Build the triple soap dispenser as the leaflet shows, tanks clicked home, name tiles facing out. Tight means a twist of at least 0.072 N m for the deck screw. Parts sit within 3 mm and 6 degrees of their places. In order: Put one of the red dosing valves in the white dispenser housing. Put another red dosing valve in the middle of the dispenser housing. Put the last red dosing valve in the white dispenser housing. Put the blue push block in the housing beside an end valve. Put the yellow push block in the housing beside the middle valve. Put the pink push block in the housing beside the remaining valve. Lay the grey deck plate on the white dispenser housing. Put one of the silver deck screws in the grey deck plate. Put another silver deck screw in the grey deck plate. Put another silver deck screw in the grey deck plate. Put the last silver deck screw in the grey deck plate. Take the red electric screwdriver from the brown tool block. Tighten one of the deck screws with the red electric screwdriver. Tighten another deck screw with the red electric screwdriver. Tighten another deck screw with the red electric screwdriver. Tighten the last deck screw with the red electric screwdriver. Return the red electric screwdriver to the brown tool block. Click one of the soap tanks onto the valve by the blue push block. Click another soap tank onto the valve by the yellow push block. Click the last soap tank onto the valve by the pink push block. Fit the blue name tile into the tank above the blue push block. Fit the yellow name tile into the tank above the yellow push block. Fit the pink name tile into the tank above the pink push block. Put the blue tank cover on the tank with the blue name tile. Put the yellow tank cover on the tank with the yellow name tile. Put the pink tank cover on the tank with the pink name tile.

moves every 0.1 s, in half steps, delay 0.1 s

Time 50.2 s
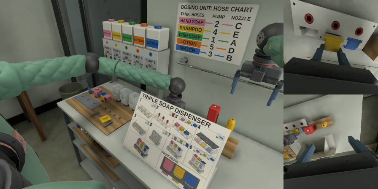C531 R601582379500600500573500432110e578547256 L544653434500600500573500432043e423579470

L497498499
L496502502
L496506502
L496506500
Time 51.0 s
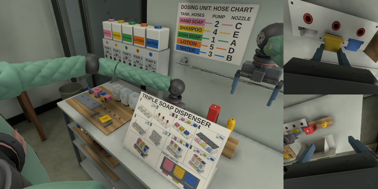C531 R601582379500600500573500432110e578547256 L544655435500600500573500432043e423581470

L497506499
L497506499
L498506501
L497508499e513508491
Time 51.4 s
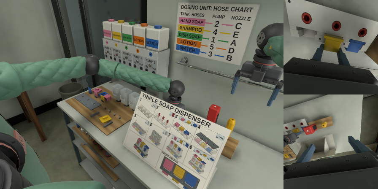C531 R601582379500600500573500432110e578547256 L544657435500600500573500432043e423582469

L497506499
L497506499
L497508499
L497508499
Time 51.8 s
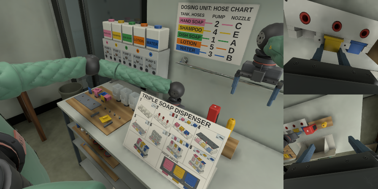C531 R601582379500600500573500432110e578547256 L544660435500600500573500432043e424582469

L497506499
L497506499
L497504499
hold
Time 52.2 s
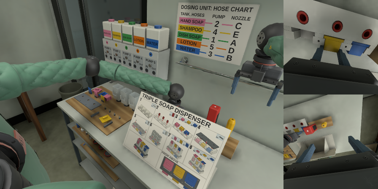C531 R601582379500600500573500432110e578547256 L544662435500600500573500432043e424584469

L498498501
hold
hold
L497498499500500500512
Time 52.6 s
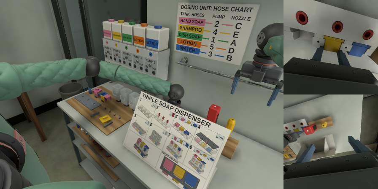C531 R601582379500600500573500432110e578547256 L544663435500600500573500432043e424584469

hold
hold
L497496499
L497492499
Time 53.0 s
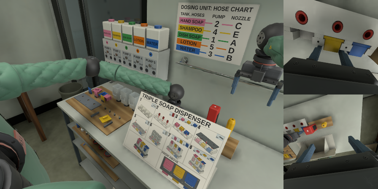C531 R601582379500600500573500432110e578547256 L544663435500600500573500432055e424584469

L497476499
L496456500
L485438510e495474507
L470428524e484466516
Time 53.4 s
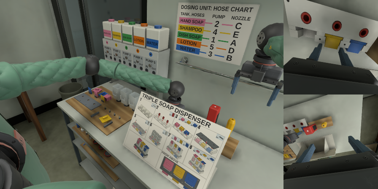C531 R601582379500600500573500432110e578547256 L544657435500600500573500432055e423582469

L443426543e456468529
L419430560500498500500e430470539
L406440570e413476541
L400444571500500500503e411476538
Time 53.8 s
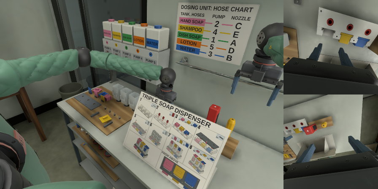C531 R601582379500600500573500432110e578547256 L530642445500600500574500432055e411573477

L396448569
L392448564500500500504
L388452557499498503500
L387458551499498503500e399480519
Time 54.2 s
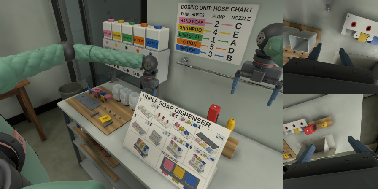C531 R601582379500600500573500432110e578547255 L508630460501600500574500432059e386567486

L381460550e390482515
L379466546500498500503e388492509
L377482550e386494504
L380498552e393504497
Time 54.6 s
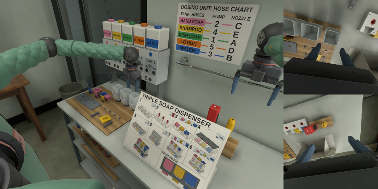C531 R601582379500600500573500432110e578547255 L482623470501600501575500433062e359563489

L384514559e395514492
L389526564e402510488
L393544566e409518484
L402550567500498500503e420520483
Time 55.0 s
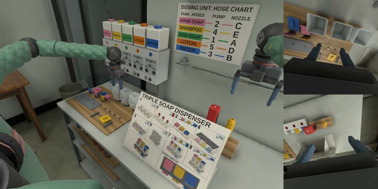C531 R601582379500600500573500432110e578547255 L457628484501600500575500433062e333563487

L405556568e430518481
L413564562e445522483
L431558549
L449556535
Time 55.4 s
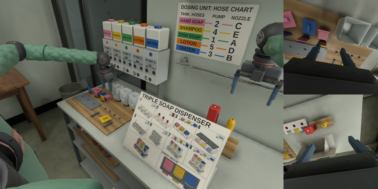C531 R600582379500600500573500432110e578547255 L437641498501600500575500434065e314567483

L470542521
L488528507
L496514500
hold
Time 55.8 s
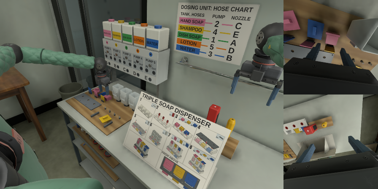C531 R600582379500600500573500432110e578547256 L431650503500600500575500434065e309570481

hold
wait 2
L501496497
hold
L501496497
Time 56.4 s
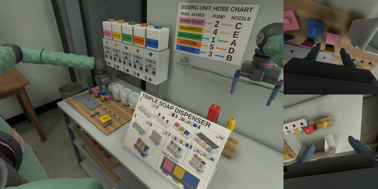C531 R600582379500600500573500432110e578547256 L432650502501600500575500434065e308570481

hold
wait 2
L499518498
L499538498
L499540498
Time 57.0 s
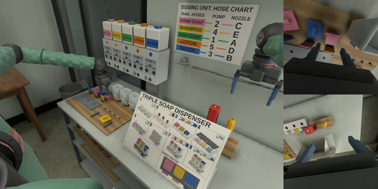C531 R600582379500600500573500432110e578547256 L432652502501600500575500434065e309570481

L500530500
L499516498500500500500
L499504498500500500460
L499498498500500500460
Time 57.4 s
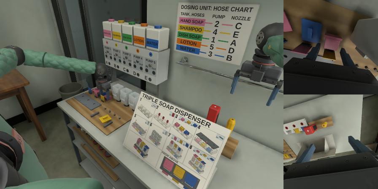C531 R600582379500600500573500432110e578547256 L432659502500600500575500434065e310573481

L499496498500500500460
L499496498500500500460
L499496498500500500490
L499496498500500500490
L499492498500500500490
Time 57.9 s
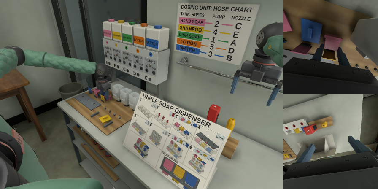C531 R600582379500600500573500432110e578547256 L432659502500600500575500434043e310573481

L500476496e512494505
L500456491e507482505
L501430477
L506408460
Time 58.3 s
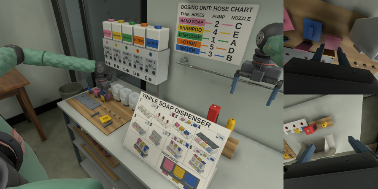C531 R600582379500600500573500432110e578547256 L432655502500600500575500434043e309571481

L509396442
L516394430500502500500
L536404425e543474515
L562422427
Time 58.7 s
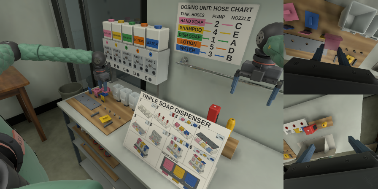C531 R600582379500600500573500432110e578547256 L434634490501600501575500434043e308565481

L590444435499502503500
L608462443
L617478451e635496529
L617492460e637498520
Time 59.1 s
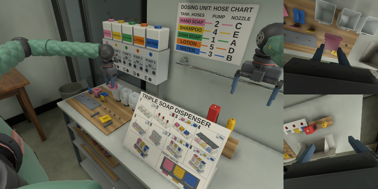C531 R601582379500600500573500432110e578547256 L453621476499600500574501433043e327562486

L620500466501502497500e637506513
Re501502515 L622506469e638510506
L619512471e634514499
L622514472e639514492
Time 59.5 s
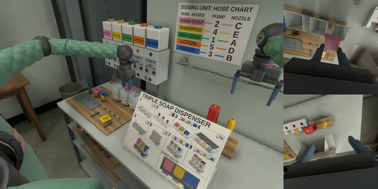C531 R601582379500600500573500432110e578547255 L479621469499600500574500432043e355561489

L621518470e635518485
L617522468e632522478
Re502508517 L614530462e626524472
L607542457e623530466
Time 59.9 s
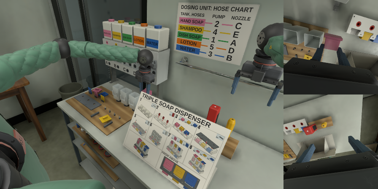C531 R601582379500600500573500432110e578546255 L507626462499600500574501432043e383564487

L588556452e603536466
L564562454
L540570460
L520566475
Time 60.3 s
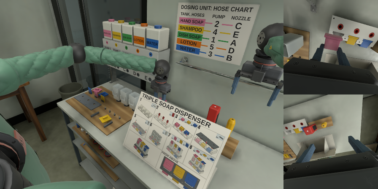C531 R601582379500600500573500432110e578547256 L527638451499600500574501432043e404570480

L509552484499502498500
L502532495
L497514499
hold
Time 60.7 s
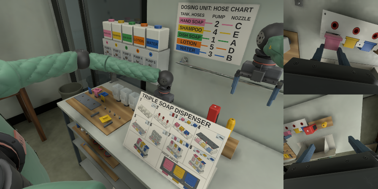C531 R601582379500600500573500432110e578547256 L531649447500600500573500432043e408577478

hold
hold
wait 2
L496498502
hold
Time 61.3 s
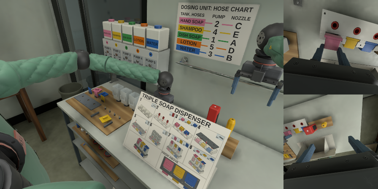C531 R601582379500600500573500432110e578547256 L531650447500600500573500432043e408577478

L496496500
hold
hold
hold
L498500501
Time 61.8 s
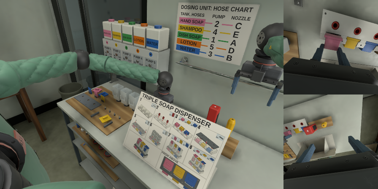C531 R601582379500600500573500432110e578547256 L530650448500600500573500432043e408577478

L498504501
L497506499
L497504499
L497504499
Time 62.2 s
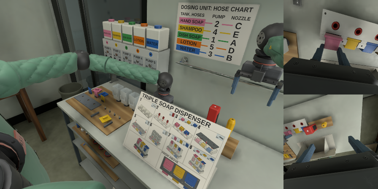C531 R601582379500600500573500432110e578547256 L530652448500600500573500432043e408578478

L497504499
L497504499e518504492
L497506499
L497506499
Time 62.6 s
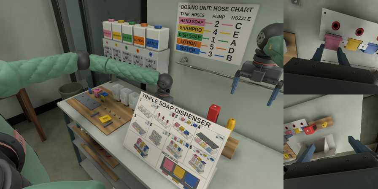C531 R601582379500600500573500432110e578547256 L530653448500600500573500432043e408578478

L497508499
L498506501
L497506499
L497508499
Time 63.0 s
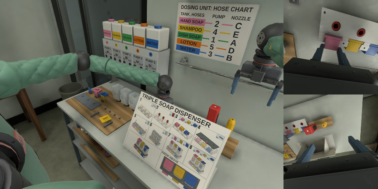C531 R601582379500600500573500432110e578547256 L530656448500600500573500432043e408579477

L497508499
L497508499
L497508499
L497508499
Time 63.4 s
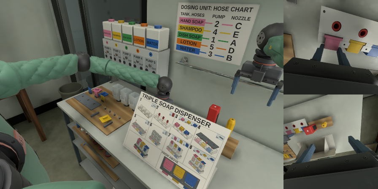C531 R601582379500600500573500432110e578547256 L530658448500600500573500432043e408580477

L497506499
L498502501
hold
hold
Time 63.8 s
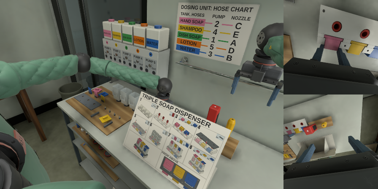C531 R601582379500600500573500432110e578547256 L530660448500600500573500432043e409582477

hold
L497498499500500500512
hold
hold
hold
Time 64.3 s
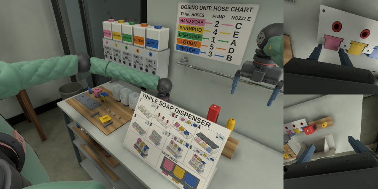C531 R601582379500600500573500432110e578547256 L530660448500600500573500432055e409582477

L497484499
L497464499
L492436502e504474503
L482408505500504500500e493458508
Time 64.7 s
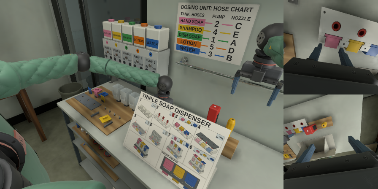C531 R601582379500600500573500432110e578547256 L530655448500600500573500432055e408580477

L462394514500512500504e476452515
L434400525500522500500
L409420534500530500504
L392442544500536500500
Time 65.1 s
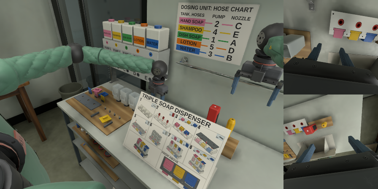C531 R601582379500600500573500432110e578547256 L520634452501600500564500423063e399569482

L381470545499540503505e395486526
L379486546499540503500e392494520
L381494545498540501504e391502514
L377500547498540501500e388504509
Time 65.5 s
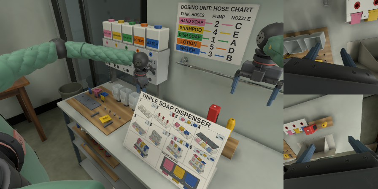C531 R601582379500600500573500432110e578547255 L494628462500600500538500408072e374564488

L379498546500540500504e392500503
L376500548501542502500e383498498
L377498547500542500505e388500491
L377498547498540501500e389504486
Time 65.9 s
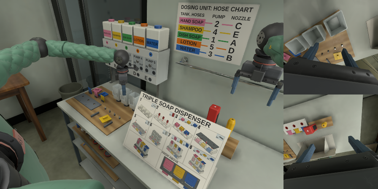C531 R601582379500600500573500432110e578547255 L468628472501600500508500400081e346563489

L377496547501540502504e386498480
L378500544501540502500e392502475
L379496546500540500504e391500469
L379500546498540501500e398500465
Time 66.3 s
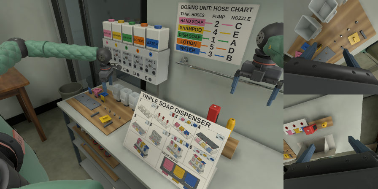C531 R601582379500600500573500432110e578547256 L441628482500600500477500403089e318563484

L381504545499540503505e404500462
L383510544501540502500
L384528543500538500503
L396550539500536500500
